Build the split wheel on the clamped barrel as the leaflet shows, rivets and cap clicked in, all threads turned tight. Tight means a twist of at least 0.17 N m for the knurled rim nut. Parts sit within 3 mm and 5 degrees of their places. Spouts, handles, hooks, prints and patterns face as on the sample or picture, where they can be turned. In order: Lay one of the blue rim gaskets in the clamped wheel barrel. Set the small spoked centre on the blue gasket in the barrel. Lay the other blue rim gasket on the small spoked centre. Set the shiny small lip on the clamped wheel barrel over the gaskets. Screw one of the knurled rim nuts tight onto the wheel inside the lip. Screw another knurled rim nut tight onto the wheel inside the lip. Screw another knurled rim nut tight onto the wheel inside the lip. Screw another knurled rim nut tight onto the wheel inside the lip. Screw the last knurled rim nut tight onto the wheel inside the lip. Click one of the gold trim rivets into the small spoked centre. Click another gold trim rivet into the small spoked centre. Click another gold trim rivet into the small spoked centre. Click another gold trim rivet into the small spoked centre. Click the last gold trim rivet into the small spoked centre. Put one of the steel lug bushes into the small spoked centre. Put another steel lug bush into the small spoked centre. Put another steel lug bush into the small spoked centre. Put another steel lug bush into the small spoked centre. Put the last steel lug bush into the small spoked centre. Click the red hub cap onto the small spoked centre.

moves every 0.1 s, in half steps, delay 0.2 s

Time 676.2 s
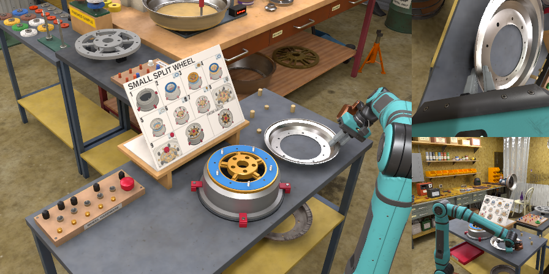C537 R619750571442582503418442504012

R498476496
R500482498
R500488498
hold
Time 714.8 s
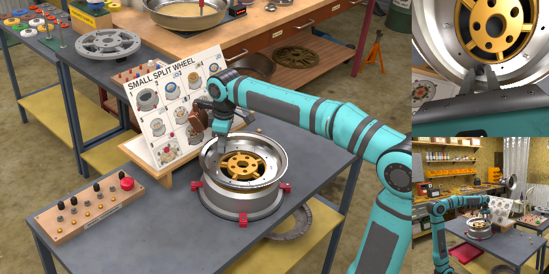C537 R517723530500600500497500400025

R502498498498350500500
R503496499498350499500
R501496498500350500500
R501498499500350500500
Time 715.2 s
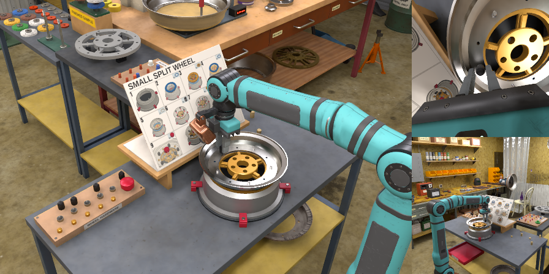C537 R517723530500600500565500424025

R502498499500350500500
R502498499500350500500
R502498500500354500500
R502498498500388500500
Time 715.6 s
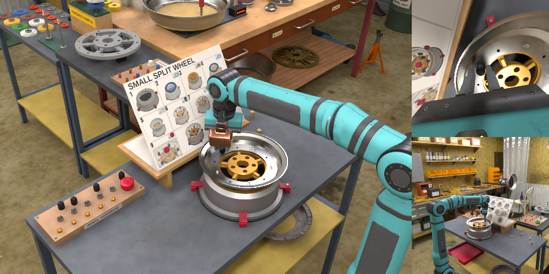C537 R517723530500600500600500497025

R502498499500434500500
hold
hold
hold
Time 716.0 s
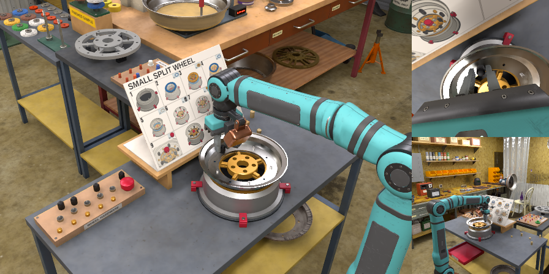C537 R517723530500600500584500554025

R501498498500500500486
hold
hold
hold
